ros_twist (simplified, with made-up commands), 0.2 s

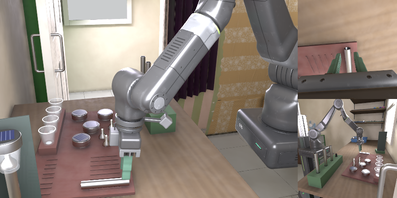R 587 167 57, 9 0 -100, -1 100 0, 32. Camera 628 818 527, -14 -91 -39, -99 14 1

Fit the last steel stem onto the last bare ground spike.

twist: {linear: {x: 0.003, y: -0.003, z: -0.033}, angular: {x: 0.00, y: 0.00, z: 0.00}}
gripper: {position: 0.032}
